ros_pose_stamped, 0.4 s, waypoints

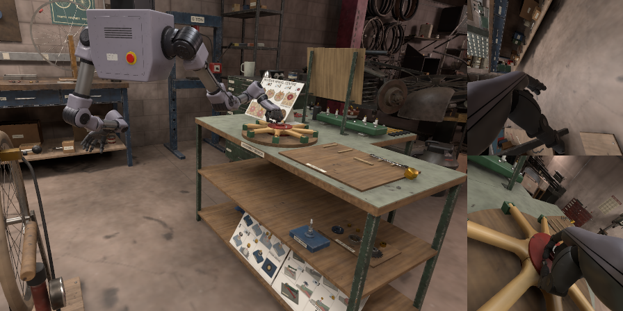R 534 -505 862, -9 -12 -99, -27 -95 14, 5, tips 15 32 108, 22 61 109, 5 43 71, -11 40 63, -27 37 57. L 188 446 667, -52 1 -85, -22 -97 12, 96, tips 15 12 123, 26 -105 124, 5 -106 125, -16 -106 122, -40 -102 103. Base. Camera -1075 -794 1232, 90 29 -33, 32 -95 4
right_pose: {position: {x: 0.5339, y: -0.5047, z: 0.8616}, orientation: {x: 0.987, y: -0.138, z: -0.037, w: 0.068}}
right_gripper: {position: 0.0048}
right_thumb: {thumb_x: 0.0145, thumb_y: 0.0324, thumb_z: 0.1076}
right_index: {index_x: 0.0222, index_y: 0.0611, index_z: 0.1094}
right_middle: {middle_x: 0.0050, middle_y: 0.0433, middle_z: 0.0708}
right_ring: {ring_x: -0.0113, ring_y: 0.0395, ring_z: 0.0628}
right_little: {little_x: -0.0270, little_y: 0.0372, little_z: 0.0567}
left_pose: {position: {x: 0.1884, y: 0.4455, z: 0.6675}, orientation: {x: 0.954, y: -0.124, z: -0.271, w: 0.030}}
left_gripper: {position: 0.0960}
left_thumb: {thumb_x: 0.0150, thumb_y: 0.0120, thumb_z: 0.1231}
left_index: {index_x: 0.0259, index_y: -0.1054, index_z: 0.1244}
left_middle: {middle_x: 0.0050, middle_y: -0.1062, middle_z: 0.1253}
left_ring: {ring_x: -0.0161, ring_y: -0.1064, ring_z: 0.1217}
left_little: {little_x: -0.0397, little_y: -0.1020, little_z: 0.1032}
base: {forward: 0.0000, left: 0.0000, turn_left: 0.000}

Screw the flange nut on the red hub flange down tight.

right_pose: {position: {x: 0.5359, y: -0.5061, z: 0.8609}, orientation: {x: 0.990, y: 0.124, z: -0.051, w: 0.053}}
right_gripper: {position: 0.0057}
right_thumb: {thumb_x: 0.0153, thumb_y: 0.0315, thumb_z: 0.1085}
right_index: {index_x: 0.0219, index_y: 0.0606, index_z: 0.1093}
right_middle: {middle_x: 0.0050, middle_y: 0.0433, middle_z: 0.0737}
right_ring: {ring_x: -0.0114, ring_y: 0.0399, ring_z: 0.0652}
right_little: {little_x: -0.0270, little_y: 0.0373, little_z: 0.0591}
base: {forward: -0.0002, left: -0.0002, turn_left: 0.000}
